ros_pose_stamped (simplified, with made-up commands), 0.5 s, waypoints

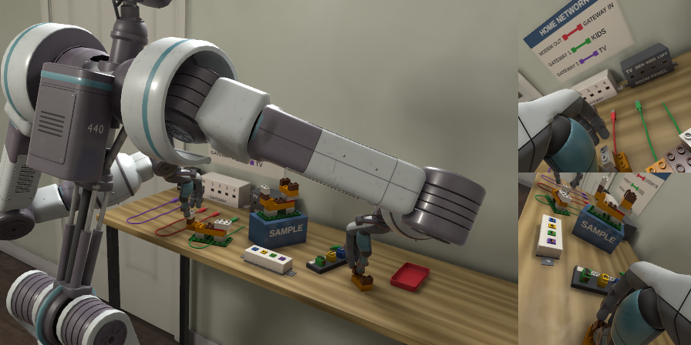R 594 -335 833, -1 -1 -100, 58 81 -2, 11, tips 22 41 153, 30 72 154, 5 73 154. L 557 249 859, 14 1 -99, -95 -27 -14, 46, tips 21 -25 153, 30 -91 154, 6 -91 154. Base. Camera -745 -894 1547, 79 53 -31, 57 -82 5
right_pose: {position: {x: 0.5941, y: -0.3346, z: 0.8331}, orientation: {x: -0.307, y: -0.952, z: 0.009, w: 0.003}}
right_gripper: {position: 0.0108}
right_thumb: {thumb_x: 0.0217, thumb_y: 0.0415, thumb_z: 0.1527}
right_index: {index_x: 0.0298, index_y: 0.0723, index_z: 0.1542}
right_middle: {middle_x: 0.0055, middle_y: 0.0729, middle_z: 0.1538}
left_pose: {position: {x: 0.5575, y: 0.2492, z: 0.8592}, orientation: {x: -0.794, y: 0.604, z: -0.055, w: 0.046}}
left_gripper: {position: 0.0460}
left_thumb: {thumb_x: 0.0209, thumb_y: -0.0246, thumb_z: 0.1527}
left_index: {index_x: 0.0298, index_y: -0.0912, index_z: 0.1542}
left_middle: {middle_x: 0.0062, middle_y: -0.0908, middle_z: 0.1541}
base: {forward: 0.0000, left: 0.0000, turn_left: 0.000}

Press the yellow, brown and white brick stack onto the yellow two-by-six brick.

right_pose: {position: {x: 0.5935, y: -0.3354, z: 0.8284}, orientation: {x: -0.308, y: -0.951, z: 0.009, w: 0.004}}
right_gripper: {position: 0.0000}
right_thumb: {thumb_x: 0.0228, thumb_y: 0.0539, thumb_z: 0.1491}
right_index: {index_x: 0.0295, index_y: 0.0639, index_z: 0.1514}
right_middle: {middle_x: 0.0057, middle_y: 0.0686, middle_z: 0.1522}
left_pose: {position: {x: 0.5683, y: 0.2495, z: 0.8289}, orientation: {x: -0.792, y: 0.611, z: -0.005, w: 0.002}}
left_gripper: {position: 0.0462}
left_thumb: {thumb_x: 0.0210, thumb_y: -0.0244, thumb_z: 0.1528}
base: {forward: 0.0002, left: 0.0001, turn_left: 0.000}
